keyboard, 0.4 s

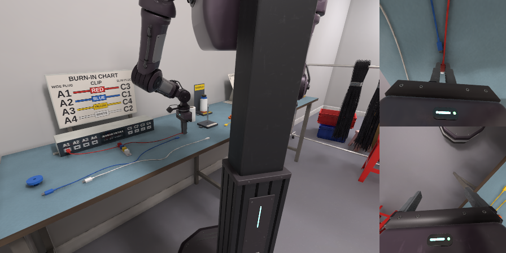R 513 335 1003, 0 100 0, -97 0 23, 110. L -35 422 987, 0 100 0, -46 0 89, 11. Base. Camera 1230, 0 37 93, 100 1 0

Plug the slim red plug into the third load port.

L> a35 r13 w21 q29 x11
